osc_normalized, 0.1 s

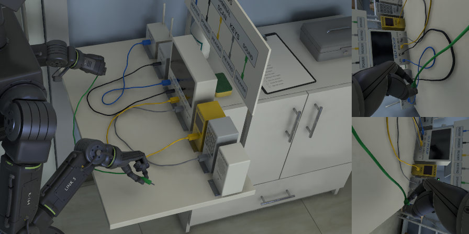R 373 -198 926, 39 -60 -70, 84 55 0, 2, tips 13 28 104, 13 48 105, 6 37 53, -8 36 47, -18 35 43. L 420 279 925, 49 51 -70, -72 69 0, 2, tips 12 -29 104, 13 -49 106, 5 -38 53, -8 -36 47, -18 -35 43. Base. Camera -112 -1128 2263, 36 60 -72, 89 -44 9

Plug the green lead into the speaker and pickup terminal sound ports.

[0.063, -0.021, -0.002, 0.013, -0.002, 0.100, 1.00, 0.000, 0.000, 0.000, 0.000, 0.000, 0.000, 0.000, 0.000, 0.000, 0.000, 0.000, 0.000, 0.000, 0.000, 0.000, 0.053, -0.141, 0.006, 0.000, 0.001, -0.071, 1.00, 0.000, 0.000, 0.000, 0.000, 0.000, 0.000, 0.000, 0.000, 0.000, 0.000, 0.000, 0.000, 0.000, 0.000, 0.000, 0.000, 0.000, 0.000]
